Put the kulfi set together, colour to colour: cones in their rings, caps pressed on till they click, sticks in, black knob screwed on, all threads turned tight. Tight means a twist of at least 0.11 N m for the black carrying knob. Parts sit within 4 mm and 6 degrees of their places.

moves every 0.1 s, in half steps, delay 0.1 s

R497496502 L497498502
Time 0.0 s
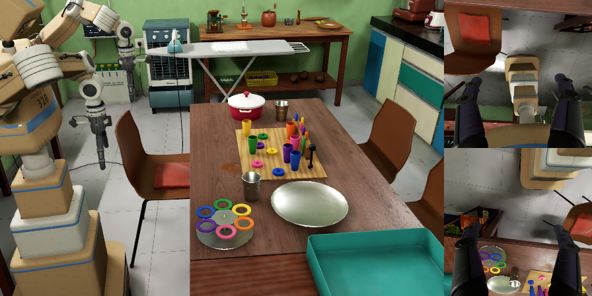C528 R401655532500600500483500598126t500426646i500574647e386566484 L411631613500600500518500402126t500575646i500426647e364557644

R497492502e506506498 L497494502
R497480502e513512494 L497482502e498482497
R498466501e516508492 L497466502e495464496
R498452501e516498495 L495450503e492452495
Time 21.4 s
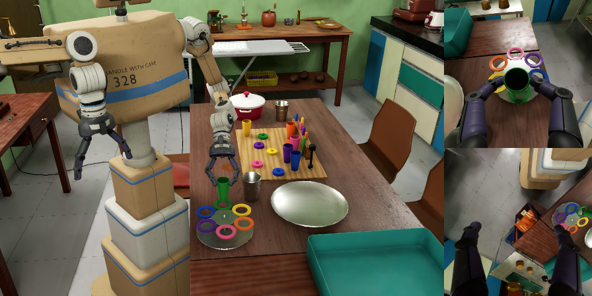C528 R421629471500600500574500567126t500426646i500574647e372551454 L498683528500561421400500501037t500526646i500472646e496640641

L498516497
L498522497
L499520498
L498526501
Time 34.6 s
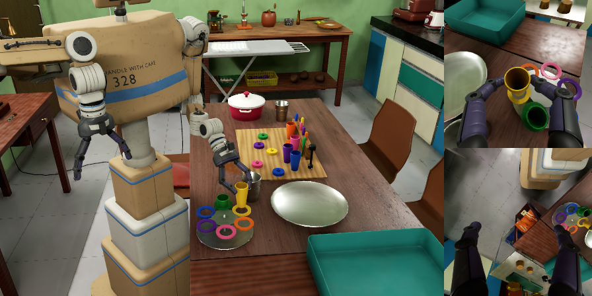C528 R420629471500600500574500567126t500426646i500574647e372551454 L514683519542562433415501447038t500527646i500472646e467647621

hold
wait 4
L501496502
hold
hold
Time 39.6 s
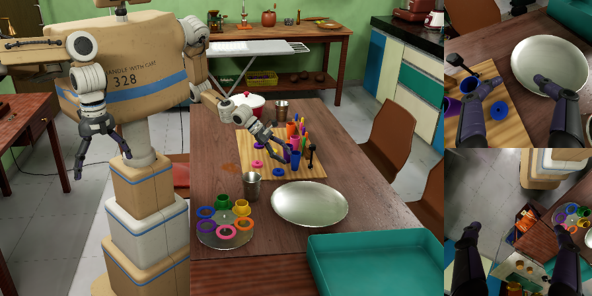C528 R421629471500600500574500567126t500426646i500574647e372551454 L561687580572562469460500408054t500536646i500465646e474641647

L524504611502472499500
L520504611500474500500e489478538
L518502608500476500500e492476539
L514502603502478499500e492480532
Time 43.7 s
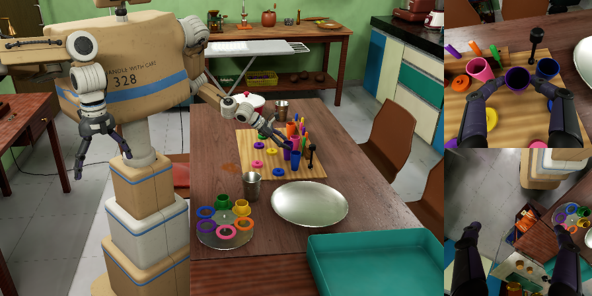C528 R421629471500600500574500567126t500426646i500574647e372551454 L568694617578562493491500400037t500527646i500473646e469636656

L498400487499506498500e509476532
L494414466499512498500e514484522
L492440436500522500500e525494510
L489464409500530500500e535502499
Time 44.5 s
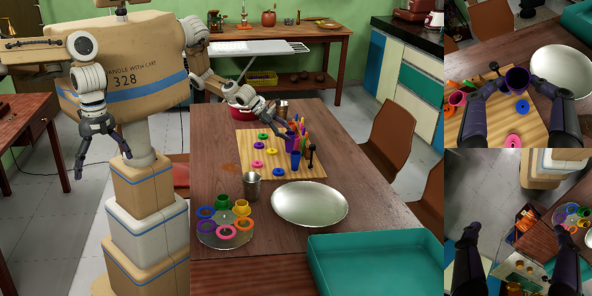C528 R421629471500600500574500567126t500426646i500574647e372551454 L564672591572562470461501408037t500527646i500473646e477633661

L463494393497536499500
L458494396500536500500
L452494397500536500500e541512471
L450492401498536501500e540510469
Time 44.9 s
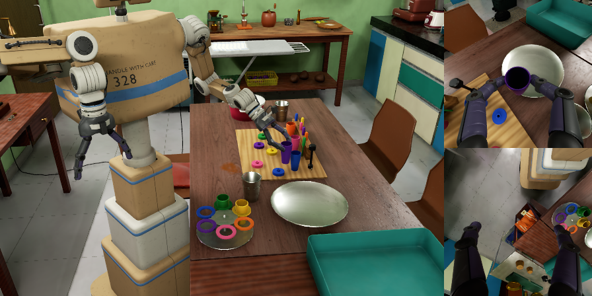C528 R421629471500600500574500567126t500426646i500574647e372551454 L557671568563562453440501420037t500527646i500473646e483637655

L445494405498536501500e534512464
L442494407498534501500e528514458
L436494408500534500500
L431494412500534500500
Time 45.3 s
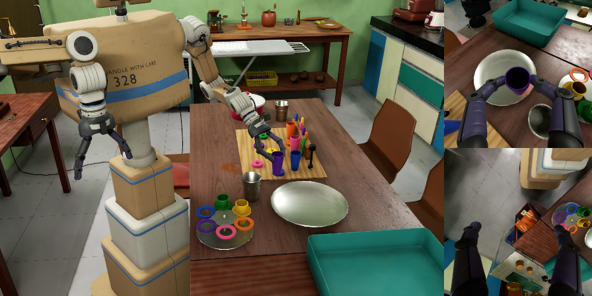C528 R421629471500600500574500567126t500426646i500574647e372551454 L545670548549562439422500437037t500527646i500473646e490639647

L427494417498534501500
L423492419498536501500
L421494423498534501500
L418496425498534501500e514510445
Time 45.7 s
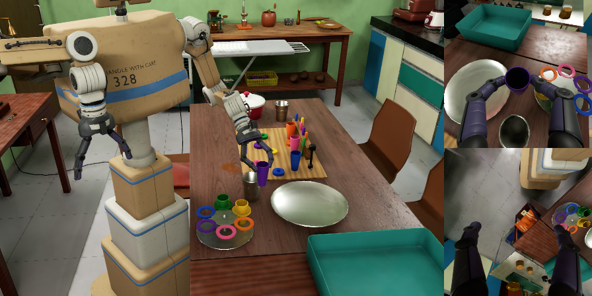C528 R421629471500600500574500567126t500426646i500574647e372551454 L530669530533562429409501458037t500527646i500473646e492642637

L413502428500534500500e512510445
L411506434500534500500e504508447
L409514437498532501500e495508448
L408522443499532503500
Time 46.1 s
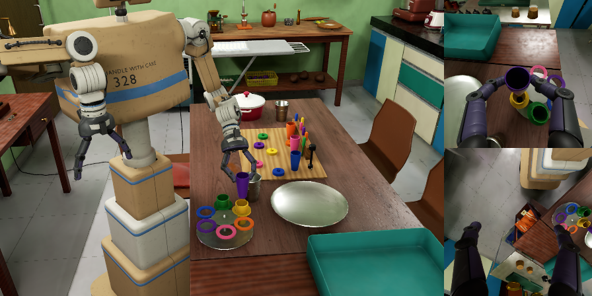C528 R421629471500600500574500567126t500426646i500574647e372551454 L512671515516562423402501480037t500527646i500473646e494645627

L413528451501534502500
L417530456500536500500
L428528463500530500500
L437528469498522501500
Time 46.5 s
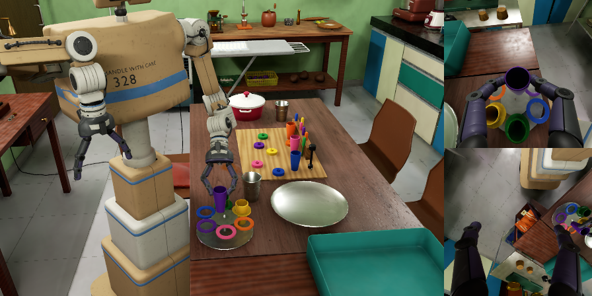C528 R421629471500600500574500567126t500426646i500574647e372551454 L494677504497562422400500504037t500527646i500473646e492646617

L453522478498512501500
L465520487
L481510493
hold
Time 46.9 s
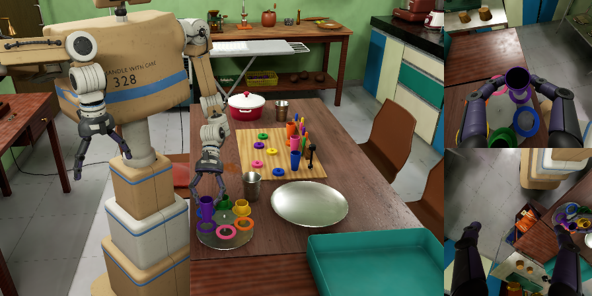C528 R420629471500600500574500567126t500426646i500574647e372551454 L485682499491562422401500511037t500527646i500473646e489646612

hold
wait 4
L501498504
hold
hold
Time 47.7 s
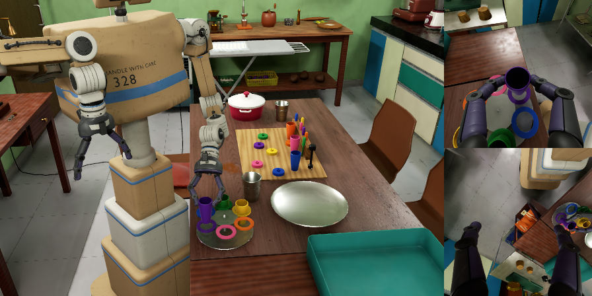C528 R420629471500600500574500567126t500426646i500574647e372551454 L485682499491562422401500511037t500527646i500473646e489647612

hold
L501510504
L502520506
L502524506
L501520504
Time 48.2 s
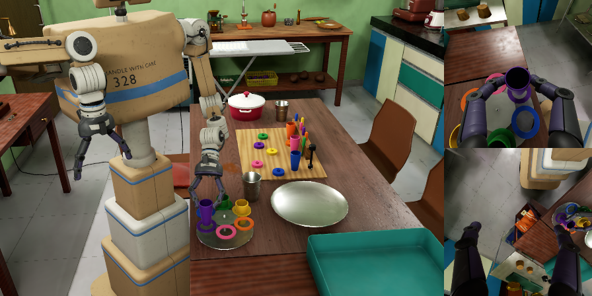C528 R420629471500600500574500567126t500426646i500574647e372551454 L485685500491562422401500511037t500527646i500473646e488647613

L498526504
L498536501
L498546501
L499550503
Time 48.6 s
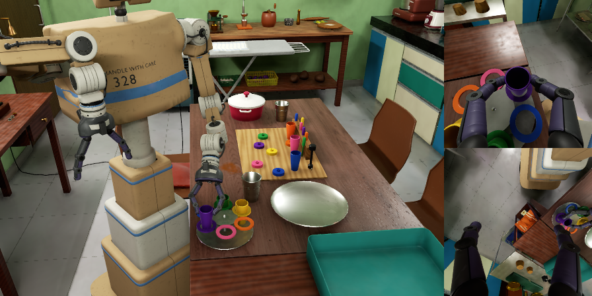C528 R420629471500600500574500567126t500426646i500574647e372551454 L485692500491562422401500511037t500527646i500473646e487647613

L499542503
L502526503
L501510502
L499500503
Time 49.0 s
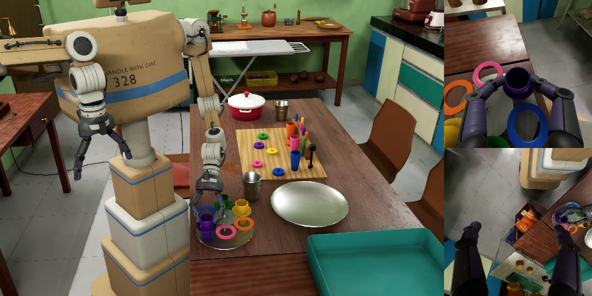C528 R420629471500600500574500567126t500426646i500574647e372551454 L485700500491562422401500511037t500527646i500473646e486647611

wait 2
L499500503t500490498i500515496
Lt500496499i500505499
Lt500501500i500499500
Lt500503500i500497500
Lt500505500i500496500
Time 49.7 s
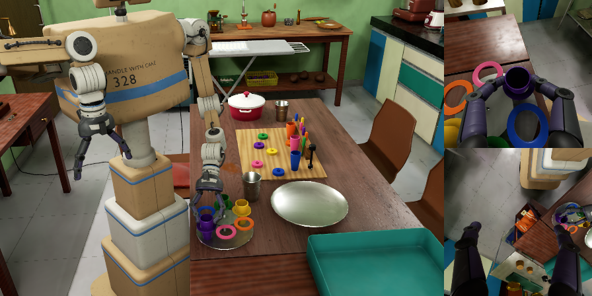C528 R420629471500600500574500567126t500426646i500574647e372551454 L485700500491562422401500511039t500528646i500472646e486647611

hold
Li500497500
hold
hold
hold
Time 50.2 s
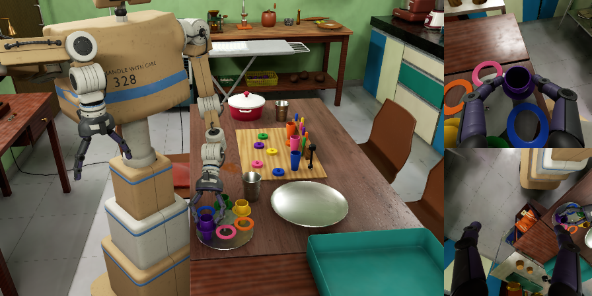C528 R420629471500600500574500567126t500426646i500574647e372551454 L485700500491562422401500511048t500533646i500468646e486647611

L502480503e513496501
L509464506t500503500i500497500
L530450516500498500500
L551450531500492500500
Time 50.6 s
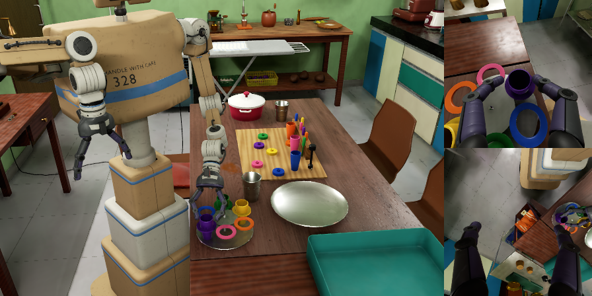C528 R420629471500600500574500567126t500426646i500574647e372550454 L486696500492562422401500511051t500534646i500467646e488646612

L564460540500480500500
L569472541500468500500
L577480545500464500500
L586484551500464500500
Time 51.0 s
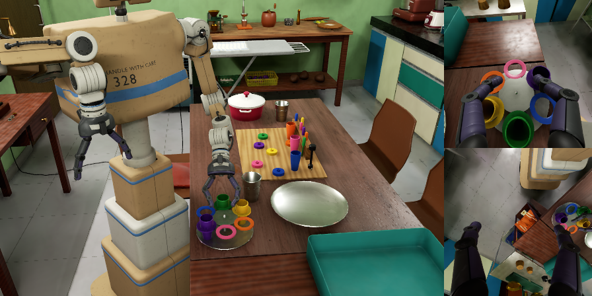C528 R421629471500600500574500567126t500426646i500574647e372551454 L500688508504562422400500495054t500535646i500465646e490646620

L590486558499464498500e504496543
L593486566499464498500
L590484568499464498500
L585484569500464500500
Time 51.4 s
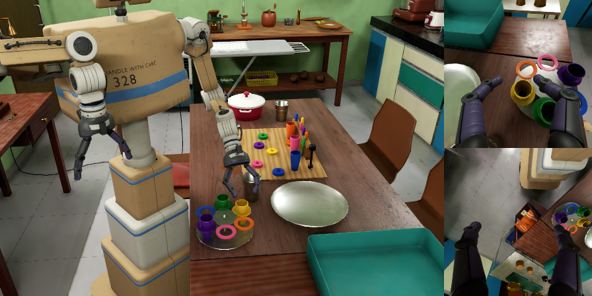C528 R421629471500600500574500567126t500426646i500574647e372551454 L519686520523562425405500470054t500535646i500465646e490645629

L581486574500464500500
L582486578500464500500
L581488584499464498500e496488538
L573492583499464498500e497488535
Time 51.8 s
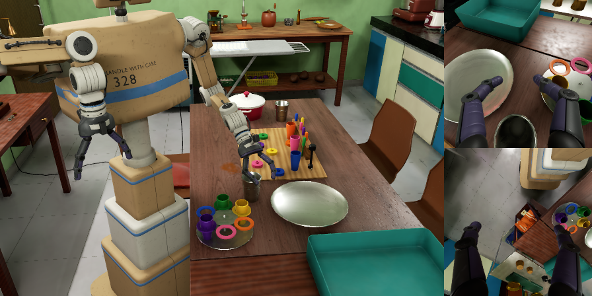C528 R421629471500600500574500567126t500426646i500574647e372551454 L537683535541562433415499447054t500535646i500465646e489643638

L572496589502462499500
L569498591502462499500
L566502593502462499500
L558504593499464498500
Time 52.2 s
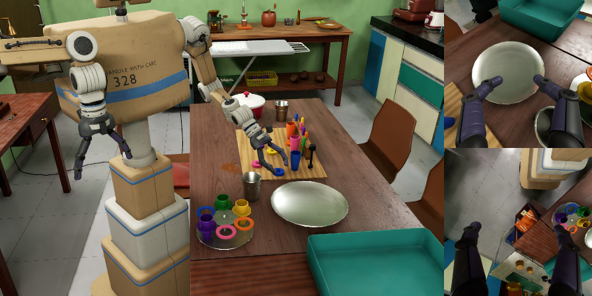C528 R421629471500600500574500567126t500426646i500574647e372551454 L552683554557562446431500427054t500535646i500465646e487641645

L555506595499462498500e485492521
L552504598502462499500
L549504602502462499500
L542504601500462500500
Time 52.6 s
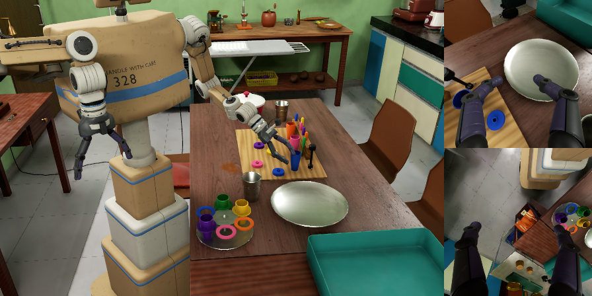C528 R421629471500600500574500567126t500426646i500574647e372551454 L564684574569562463452500412054t500535646i500465646e484639650

L535504590500462500500
L527504575502462499500
L524506566502468499500e492508488
L520508561502476499500
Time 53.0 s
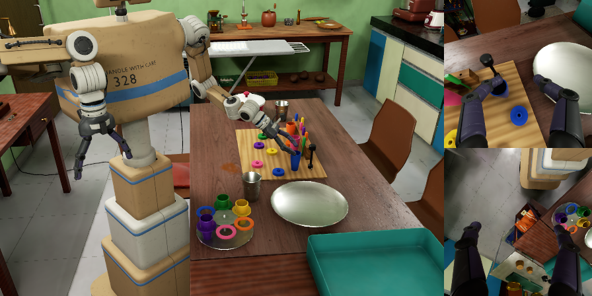C528 R421629471500600500574500567126t500426646i500574647e372551454 L571686592576562482477500403054t500535646i500465646e480639651

L516512547500488500500
L511516536
L506510520
L501502509
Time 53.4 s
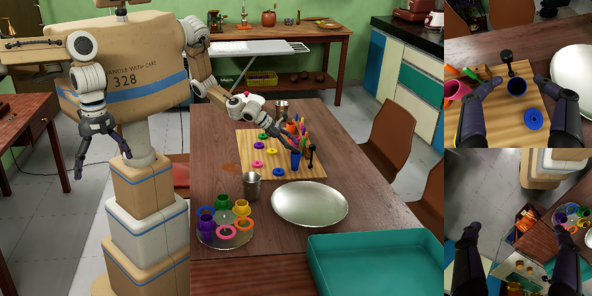C528 R421629471500600500574500567126t500426646i500574647e372551454 L574689601578562488484500401054t500535646i500465646e480638652

hold
hold
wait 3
L498496497
hold
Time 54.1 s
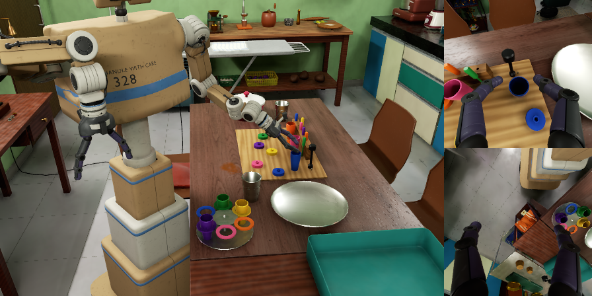C528 R421629471500600500574500567126t500426646i500574647e372551454 L574689602578562488484500401054t500535646i500465646e480638653

hold
hold
L497510502
L497522502
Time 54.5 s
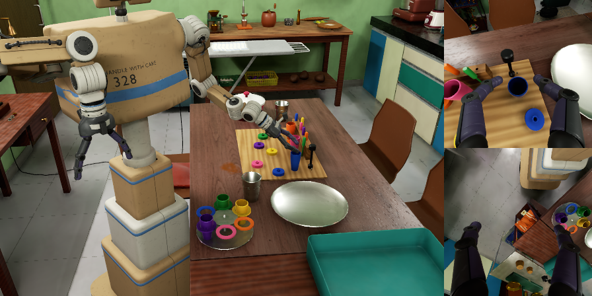C528 R421629471500600500574500567126t500426646i500574647e372551454 L574689601578562488484500401054t500535646i500465646e480638653

L497532502
L497532499
L497532499e504506488
L498524501t500495500i500505500e506504491
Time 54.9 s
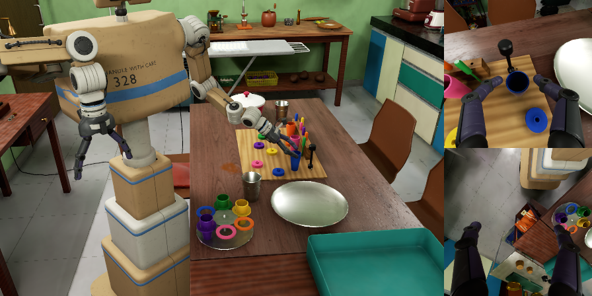C528 R421629471500600500574500567126t500426646i500574647e372551454 L574696601578562488484500401054t500535646i500465646e479640650

L498514501e504502495
Lt500495500e502502496
L498500501t500495500i500505500
Lt500495500i500505500
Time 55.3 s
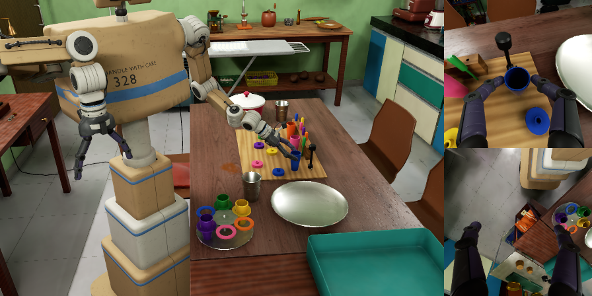C528 R421629471500600500574500567126t500426646i500574647e372551454 L574699601578562488484500401045t500531646i500469647e480640649

Lt500495500i500505500
Lt500498499i500504499
Lt500493498i500512497
Lt500488496i500519494
Lt500487496i500520494
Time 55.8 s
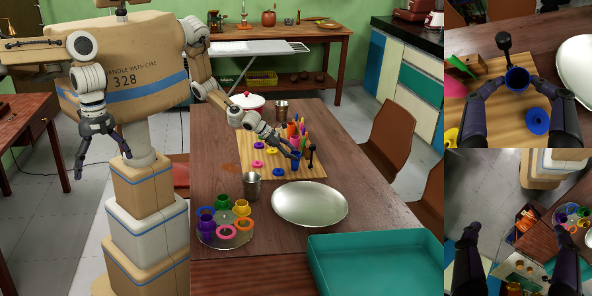C528 R421629471500600500574500567126t500426646i500574647e372551454 L574699601578562488484500401039t500528646i500472646e480640649

Lt500486496i500520494
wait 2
L496482498
L493464490
L488450470500502500500
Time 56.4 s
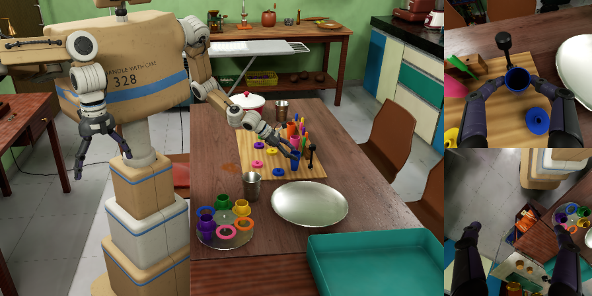C528 R421629471500600500574500567126t500426646i500574647e372551454 L574698601578562488484500401038t500527645i500473646e480640650

L483448452499506498500
L481456448499518498500
L480466451500530500500e519484526
L478472448500538500500
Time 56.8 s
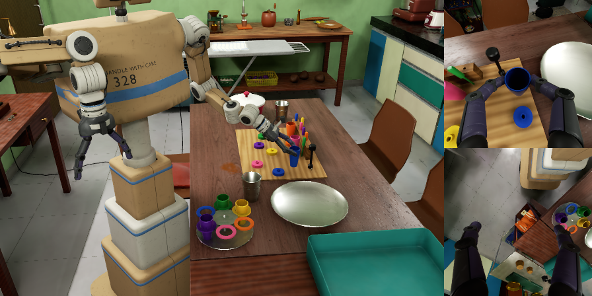C528 R421629471500600500574500567126t500426646i500574647e372551454 L571689593577561483479500402038t500527645i500473646e479640649

L476474437500538500500
L468472428500538500500
L462468420500540500500
L457466419498540501500e538488507
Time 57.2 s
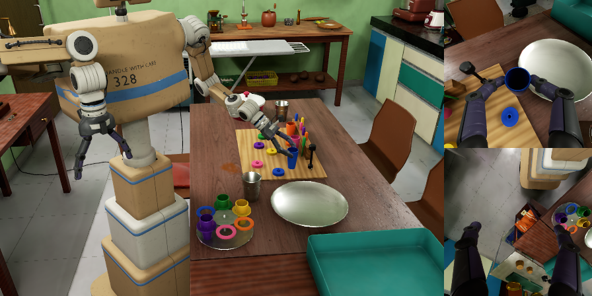C528 R421629471500600500574500567126t500426646i500574647e372551454 L566683579570562464454501411038t500527645i500473646e484637654

L453464421498540501500e542488502
L450466423500540500500e541490497
L445468426500540500500e542494492
L440468427498540501500e545494488
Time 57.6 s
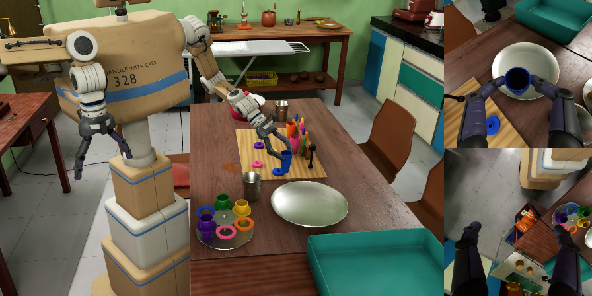C528 R421629471500600500574500567126t500426646i500574647e372551454 L556677562558562447431501427038t500527645i500473646e491635654

L438468431498540501500
L435468433500540500500
L434472438500540500500
L429474439498542501500
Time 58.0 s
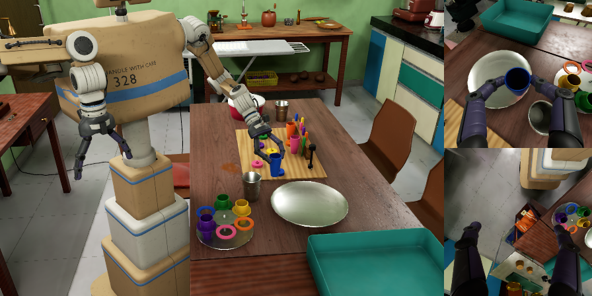C528 R421629471500600500574500567126t500426646i500574647e372551454 L544671547541562433414501449038t500527645i500473646e499635651

L427476443499540503500
L423478448499540503500
L421482451500540500500
L420492454500540500500
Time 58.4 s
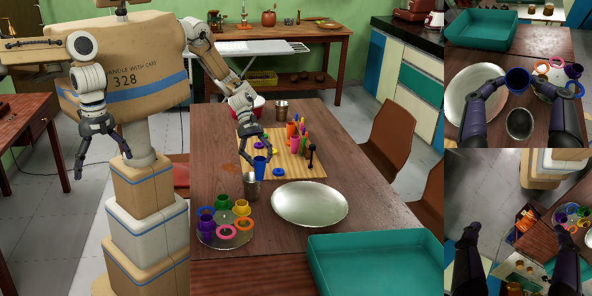C528 R421629471500600500574500567126t500426646i500574647e372551454 L528667535520562424403500475038t500527645i500473646e507634644

L418500458499540503500
L414510463499540503500
L416518466500538500500
L420524473500538500500
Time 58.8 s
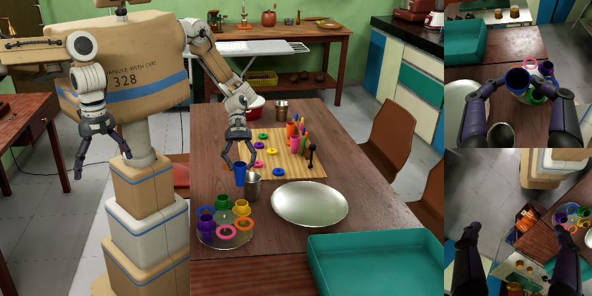C528 R421629471500600500574500567126t500426646i500574647e372551454 L511667526498562422400500502038t500527645i500473646e510636635

L428526478500540500500
L439526483500540500500
L448526486500536500500
L449530488499524503500
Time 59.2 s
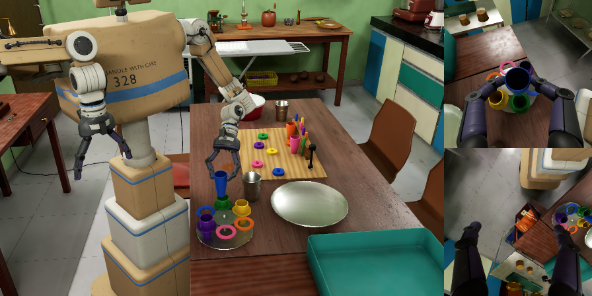C528 R421629471500600500574500567126t500426646i500574647e372551454 L495673520478563425404501529038t500527645i500473646e510638627

L450534489501512502500
L461534492500504500500
L475532495
L490518499
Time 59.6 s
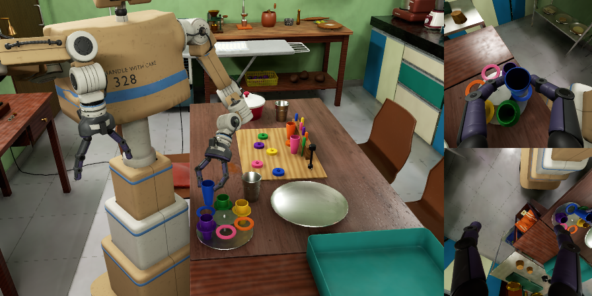C528 R421629471500600500574500567126t500426646i500574647e372551454 L486680518468562429409500541038t500527645i500473646e507640623

L497504502
hold
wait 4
L501498502
hold
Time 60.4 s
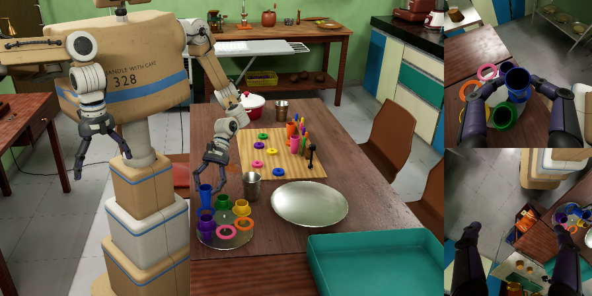C528 R421629471500600500574500567126t500426646i500574647e372551454 L484683517468562428409500540038t500527645i500473646e505641623

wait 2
L496508501
L493518500
L493522500
L497520502
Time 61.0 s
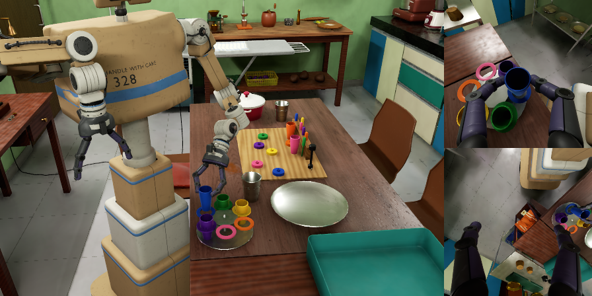C528 R421629471500600500574500567126t500426646i500574647e372551454 L484685517469562428409500540038t500527645i500473646e504641623

L498528501
L499536503
L499546503
L499550503
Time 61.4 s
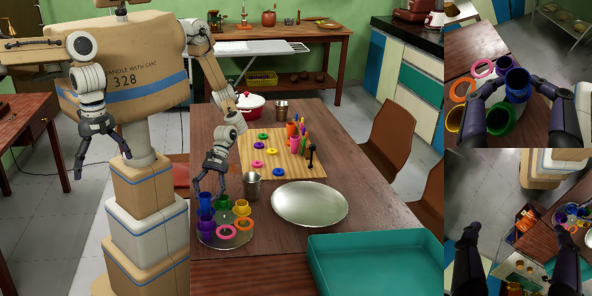C528 R421629471500600500574500567126t500426646i500574647e372551454 L484691517468562428409500541038t500527645i500473646e502642622

L499540503
L498524501
L498510501
hold
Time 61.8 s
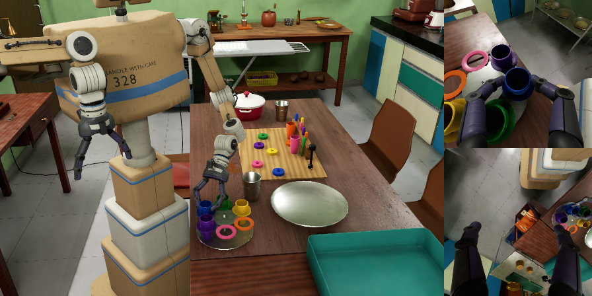C528 R421629471500600500574500567126t500426646i500574647e372551454 L484700517468562428409500540038t500527645i500473646e500643621

hold
Lt500493499i500510498
Lt500501500i500501500
Lt500502500i500498500
L499500503t500504500i500496500
hold
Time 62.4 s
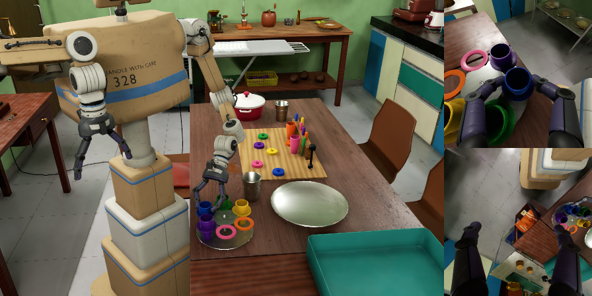C528 R421629471500600500574500567126t500426646i500574647e372551454 L484700517469562428409500540042t500529646i500471646e500643621

hold
hold
Lt500501500i500499500
hold
Lt500501500
Lt500501500
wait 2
L501482502
L507464503t500503500i500497500
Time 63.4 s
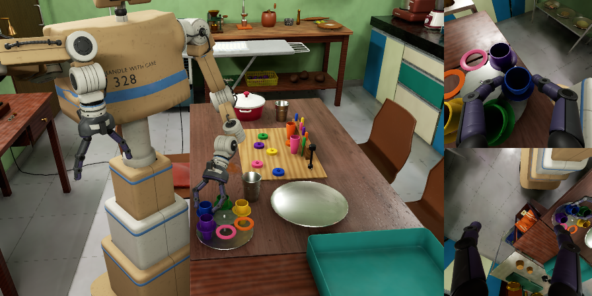C528 R421629471500600500574500567126t500426646i500574647e372551454 L484700517469562428409500540048t500533646i500468646e500643621

L527450509500498500500
L548448514500494500500e537482516
L555458519500482500500
L556472521500470500500
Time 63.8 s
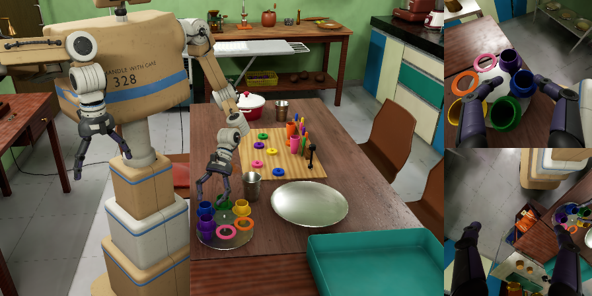C528 R421629471500600500574500567126t500426646i500574647e372551454 L489692518470563428408500538053t500535646i500466646e504641624

L560482523498464501500
L571484525498462501500
L582486530500462500500
L588484536500462500500
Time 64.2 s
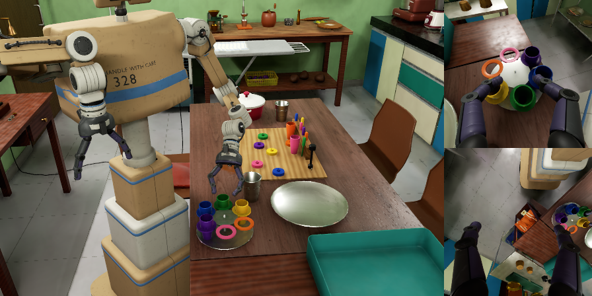C528 R420629471500600500574500567126t500426646i500574647e372551454 L502687523487562423401500517054t500536646i500465646e503640632

L588484540499462498500
L587484546499460498500
L585484550499460498500
L583484554499460498500
